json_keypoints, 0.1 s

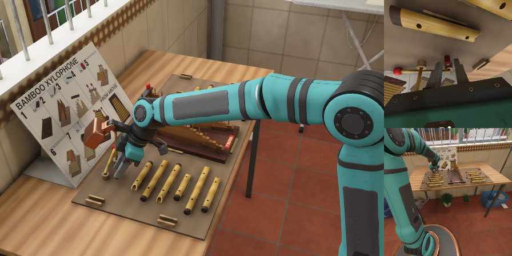R 764 -241 819, 48 15 -87, -31 95 0, 28. Camera 432 609 1646, 10 -79 -60, -99 -13 0
{"arm": {"points": [707.2, -259.3, 922.8, 771.8, -263.5, 818.9, 756.9, -218.0, 818.8]}}

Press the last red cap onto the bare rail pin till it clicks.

{"arm": {"points": [707.0, -259.2, 916.0, 771.6, -263.5, 812.2, 756.7, -217.9, 812.1]}}
